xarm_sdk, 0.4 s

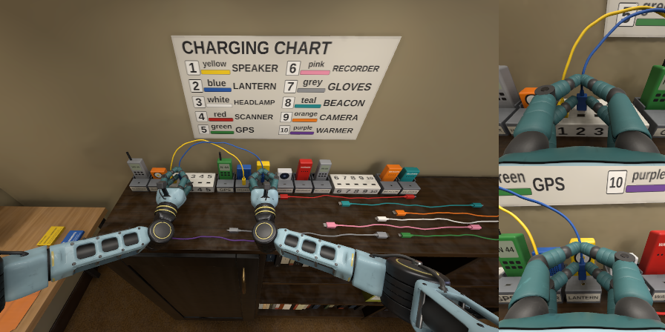R 613 -46 91, 100 -1 4, -1 -100 -1, 0, tips 19 -7 126, 19 3 124, -19 11 130, -19 -11 130. L 619 243 87, 100 0 4, 0 -100 0, 0, tips 19 3 131, 19 -6 132, -19 -13 131, -19 13 130. Base. Head 0 43. Camera 137 1 577, 73 0 -68, 0 -100 0
right.set_servo_cartesian([613.4, -45.6, 90.8, -16.7, -87.4, -164.0])
right.set_gripper_position(0)
right.move_thumb(18.6, -7.0, 126.0)
right.move_index(18.6, 3.2, 124.1)
right.move_middle(-18.6, 11.5, 129.9)
right.move_ring(-18.6, -11.3, 129.9)
left.set_servo_cartesian([618.8, 243.2, 87.3, -0.3, -87.7, -180.0])
left.set_gripper_position(0)
left.move_thumb(18.5, 2.9, 130.8)
left.move_index(18.6, -6.0, 131.8)
left.move_middle(-18.6, -12.9, 130.5)
left.move_ring(-18.6, 13.3, 130.2)
base.move(0.0, 0.0, 0.0)
head.move(0.1, 43.0)

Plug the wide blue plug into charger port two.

right.set_servo_cartesian([616.7, -46.8, 86.8, -16.8, -87.4, -163.8])
right.move_thumb(18.6, -8.9, 126.9)
right.move_index(18.6, 5.9, 124.7)
right.move_middle(-18.6, -1.7, 123.8)
right.move_ring(-18.6, 1.9, 123.8)
left.set_servo_cartesian([618.9, 243.3, 87.2, -0.2, -87.7, -180.0])
left.move_thumb(18.6, -25.0, 110.4)
left.move_index(18.6, 34.9, 97.9)
left.move_middle(-18.6, 25.6, 102.6)
left.move_ring(-18.6, -25.4, 102.8)
base.move(-0.1, 0.1, 0.0)
